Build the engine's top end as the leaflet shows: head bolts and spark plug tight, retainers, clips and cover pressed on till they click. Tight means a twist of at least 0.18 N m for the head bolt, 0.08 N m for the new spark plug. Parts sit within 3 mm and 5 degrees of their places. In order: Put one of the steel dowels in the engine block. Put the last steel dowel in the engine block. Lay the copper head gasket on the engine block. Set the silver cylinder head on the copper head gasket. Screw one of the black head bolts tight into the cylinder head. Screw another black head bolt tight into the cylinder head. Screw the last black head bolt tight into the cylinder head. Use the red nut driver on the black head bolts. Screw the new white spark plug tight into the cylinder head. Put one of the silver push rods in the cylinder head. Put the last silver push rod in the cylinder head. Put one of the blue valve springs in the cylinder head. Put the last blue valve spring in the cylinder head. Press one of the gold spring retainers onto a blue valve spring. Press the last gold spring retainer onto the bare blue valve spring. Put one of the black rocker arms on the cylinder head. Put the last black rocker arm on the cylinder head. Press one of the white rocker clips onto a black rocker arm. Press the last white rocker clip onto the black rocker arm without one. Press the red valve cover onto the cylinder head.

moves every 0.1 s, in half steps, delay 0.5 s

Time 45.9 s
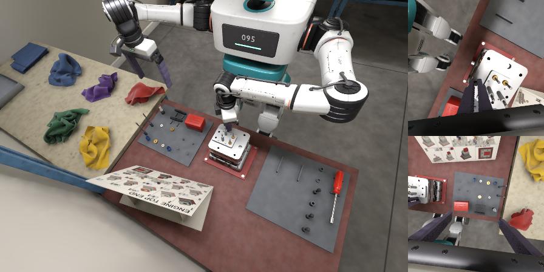C561 R435631384500600500413500549128e410595448 L503679352500600500488500401009e570602319

L500502503502620499500
L500502503500618500500
L500502503501618502500e502510499
L500502503502620499500
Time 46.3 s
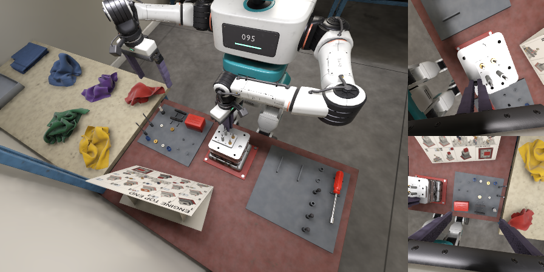C561 R435631384500600500413500549128e410595448 L503679351500600499415500448009e570605319

L501502502502614499500
L501502502502586499500e502506499
L501502502500552500515
L501502502500524500506
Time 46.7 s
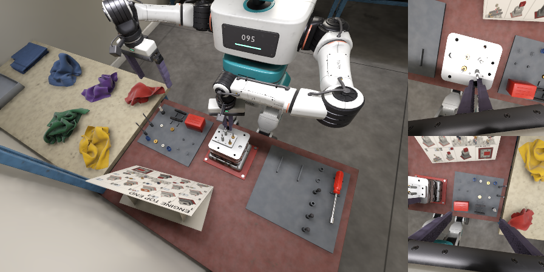C561 R435631384500600500413500549128e410595448 L503679351500600499406500534009e570606319

L501502502502508499500
hold
hold
L500500500
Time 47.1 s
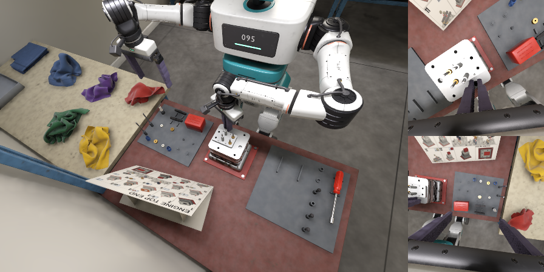C561 R435631384500600500413500549128e410595448 L503679351500600499446501584009e570607318

L500500500500490500500
L500500500500450500500
L500498500500406500500e504490499
L500494500500386500500
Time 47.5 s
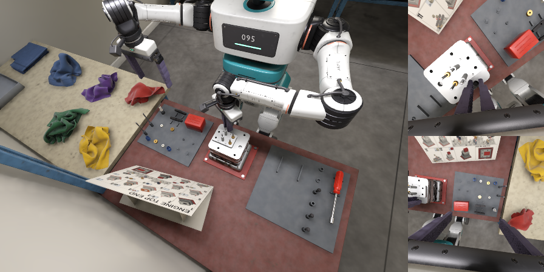C561 R435631384500600500413500549128e410595448 L503679352500600500449500586015e570607318

L500490500498382501500
L500492500498382501500e501484502
L500496500500382500500e503486500
L500500500502382499500
